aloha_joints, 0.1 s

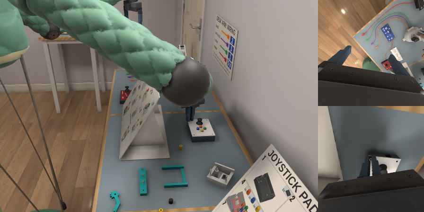R joints 39 56 -68 96 -120 71 150, 678 -401 845, 0 0 -100, 93 -36 0, 7. L joints 45 18 -24 82 32 -115 22, 906 236 1119, 2 1 -100, 0 -100 -1, 110. Torso joints 934. Base. Camera -167 -1056 1503, 61 62 -49, 71 -70 0
[0.778, 0.312, -0.422, 1.428, 0.563, -2.015, 0.385, 1.00, 0.677, 0.978, -1.186, 1.675, -2.094, 1.244, 2.623, 0.07, 0.934, 0.000, 0.000, 0.000]

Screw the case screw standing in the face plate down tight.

[0.779, 0.312, -0.423, 1.428, 0.562, -2.015, 0.385, 1.00, 0.658, 0.970, -1.168, 1.669, -2.112, 1.248, 2.760, 0.00, 0.934, 0.000, 0.000, 0.000]
